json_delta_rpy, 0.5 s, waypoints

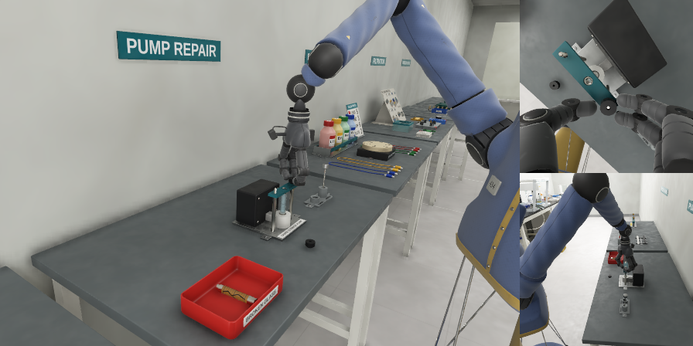R 690 -82 951, 0 0 -100, 32 -95 0, 27, tips 0 -26 159, 15 24 160, -15 24 160. Camera 715 891 1289, 7 -95 -31, -99 -9 4

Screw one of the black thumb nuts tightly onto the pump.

{"arm": {"position": {"x": -1.5, "y": -1.9, "z": -2.7}, "rotation": {"roll": 0.1, "pitch": 0.1, "yaw": 38.3}, "grip": 0.12, "thumb": {"thumb_x": 0.0, "thumb_y": 5.0, "thumb_z": 0.0}, "index": {"index_x": 0.0, "index_y": -4.0, "index_z": 0.0}, "middle": {"middle_x": 0.0, "middle_y": -5.0, "middle_z": 0.0}}}
